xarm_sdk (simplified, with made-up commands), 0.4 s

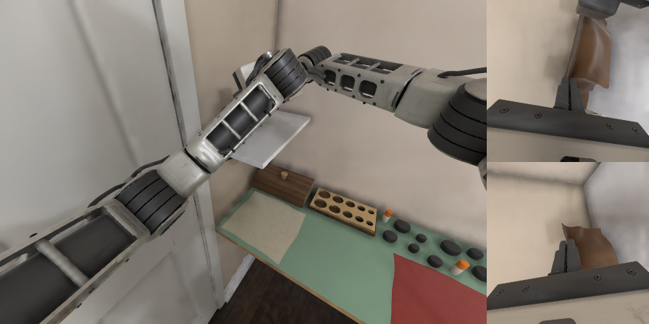R 763 -84 472, 83 34 -43, -28 -41 -87, 2. L 632 8 471, 83 35 -44, -28 -42 -86, 2. Base. Head 0 34. Camera 128 0 616, 83 0 -56, 0 -100 0
right.set_servo_cartesian([763.1, -83.6, 471.5, -116.5, -14.4, -60.8])
right.set_gripper_position(14)
left.set_servo_cartesian([632.0, 8.1, 470.9, -116.9, -14.6, -59.8])
left.set_gripper_position(13)
base.move(0.0, 0.0, 0.0)
head.move(0.0, 34.3)

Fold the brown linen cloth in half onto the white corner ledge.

right.set_servo_cartesian([763.4, -78.2, 470.9, -116.4, -14.6, -61.5])
right.set_gripper_position(0)
left.set_servo_cartesian([636.0, 10.2, 470.2, -116.9, -14.6, -59.8])
left.set_gripper_position(0)
base.move(0.0, -0.1, 0.0)
head.move(0.2, 34.3)
